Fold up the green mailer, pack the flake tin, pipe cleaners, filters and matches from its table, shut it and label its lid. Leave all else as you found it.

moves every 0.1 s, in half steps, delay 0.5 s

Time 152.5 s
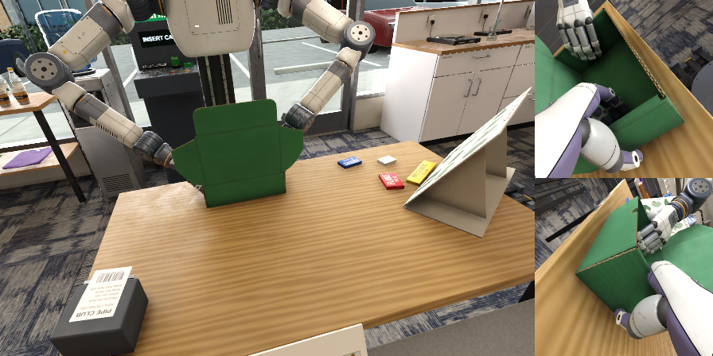C532 R438627442530589465595477522005t513539622i520558624m504560624r488562621l473566609e342533457 L492627456503600501597497523059t515489624i521414625m504416625r488421622l472419609e568533501

R471424491520496510500t502493501m500503501
R462440487529494507500t501496501m500501501 Lt500496500i500505500
R456460480530496499500e480440481 Lt501491500i500507500m500501500
R457474478525500491500i500501500
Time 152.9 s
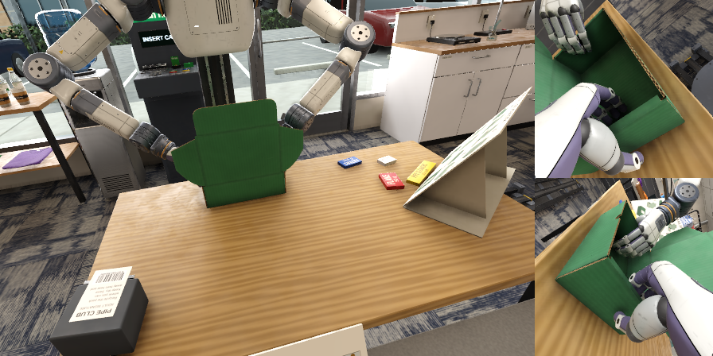C532 R438617441530589465595476521014t513534622i521562624m504564624r488566621l473570609e336534465 L492627456503600500597497523062t515492624i521414625m504416625r488421622l472419609e568533501

R452480470521504485500
R444480463523506479500
R437480453523508475500
R440482450522510472500 Lt500498500
